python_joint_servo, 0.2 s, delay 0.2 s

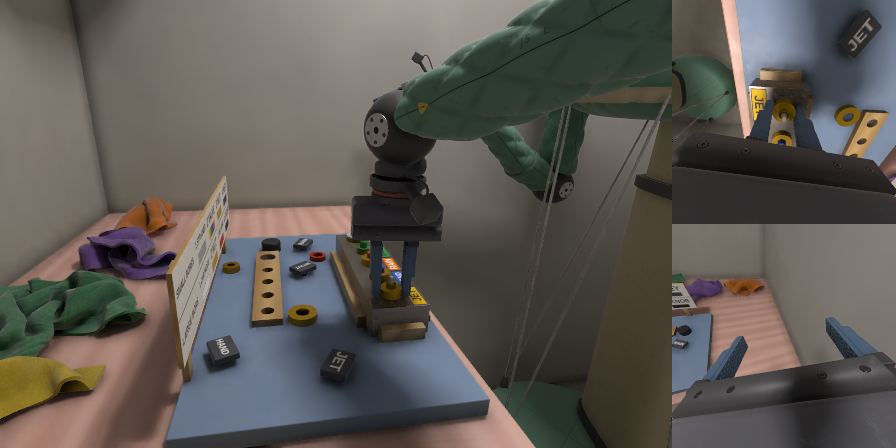R joints -6 8 -24 141 -26 -70 5, 595 -126 300, 93 -6 -37, 7 -94 34, 110. L joints 47 75 -79 115 66 -67 141, 558 468 83, 0 0 -100, 99 12 0, 29. Torso joints 886. Camera 577 941 322, 11 -94 -31, -99 -12 1
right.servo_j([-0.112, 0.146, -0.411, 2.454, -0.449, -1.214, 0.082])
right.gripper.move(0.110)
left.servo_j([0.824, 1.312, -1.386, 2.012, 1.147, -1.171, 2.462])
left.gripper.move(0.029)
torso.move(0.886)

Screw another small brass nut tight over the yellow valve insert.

left.servo_j([0.871, 1.314, -1.439, 2.011, 1.155, -1.161, 1.590])
left.gripper.move(0.022)
